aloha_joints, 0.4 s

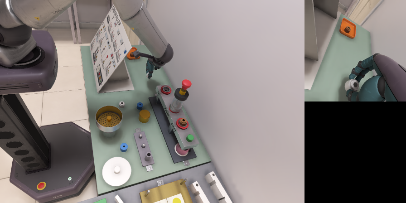R joints 28 54 25 90 27 39 -108, 562 30 900, 0 0 -100, 27 96 0, 20, tips 15 28 124, 24 63 125, 6 64 125, -10 42 56, -22 42 51. Torso joints 745. Base. Camera 258 -582 1476, 34 56 -75, 93 -31 19
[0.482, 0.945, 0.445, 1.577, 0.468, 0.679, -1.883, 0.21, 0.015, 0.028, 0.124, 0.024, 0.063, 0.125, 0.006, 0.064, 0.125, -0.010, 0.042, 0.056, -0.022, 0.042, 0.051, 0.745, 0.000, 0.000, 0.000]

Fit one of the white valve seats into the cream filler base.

[0.545, 0.805, 0.415, 1.649, 0.588, 0.572, -1.696, 0.05, 0.015, 0.043, 0.120, 0.023, 0.055, 0.123, 0.006, 0.057, 0.123, -0.011, 0.042, 0.057, -0.021, 0.042, 0.051, 0.745, 0.000, 0.000, 0.000]
